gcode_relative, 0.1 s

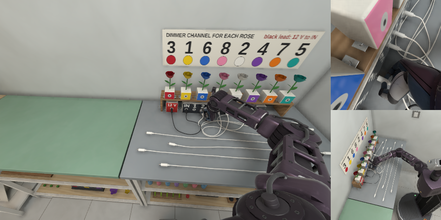R 525 -434 23, 66 34 -68, -33 -68 -66, 2, tips 15 29 90, 15 48 92, 6 38 53, -8 37 47, -18 35 42. Base. Camera 126 -36 543, 67 -29 -68, -39 -92 0

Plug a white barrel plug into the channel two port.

G91 G1 X0.2 Y1.2 Z0.4 A0.0 B0.0 C0.0 S0.0
M100 (thumb) -0.4 5.2 -3.1
M100 (index) 1.5 -5.7 -4.7
M100 (middle) 0.0 0.0 1.1
M100 (little) 0.7 -1.0 1.0
